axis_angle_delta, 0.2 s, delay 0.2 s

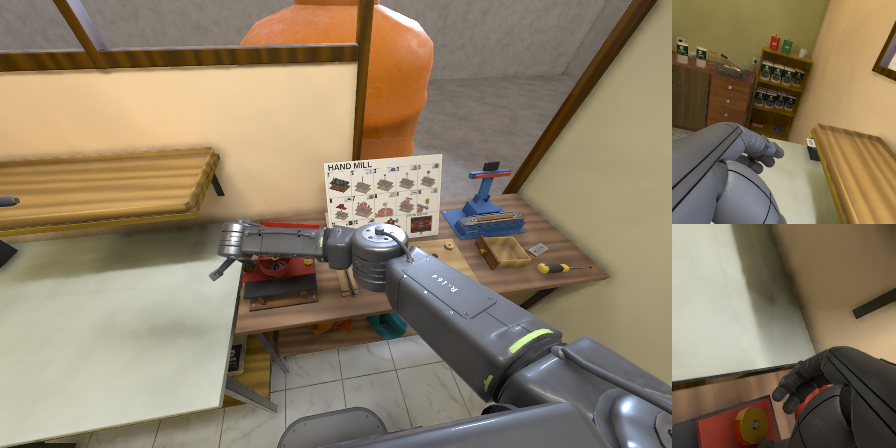R 541 183 124, 5 -18 -98, 81 58 -7, 31, tips 12 18 105, 20 62 106, 5 60 105, -9 34 55, -18 33 50. L 399 422 481, 79 25 -56, 30 -95 0, 81, tips 13 10 103, 18 -89 104, 3 -89 105, -11 -90 102, -24 -88 86. Base. Head -9 46. Camera 133 -10 668, 69 -11 -72, -15 -99 0

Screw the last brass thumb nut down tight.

right position: -1.0 1.2 1.4; gripper: 2.9; thumb: 0.1 0.1 0.0; index: 0.0 -0.1 0.0; middle: 0.0 -0.1 -0.1; ring: 0.0 0.0 -0.1; little: 0.0 0.0 0.0
left position: 0.0 0.0 0.0; rotation: 0.83 -0.56 -0.03 0.1
base: 0.0 0.0 0.0
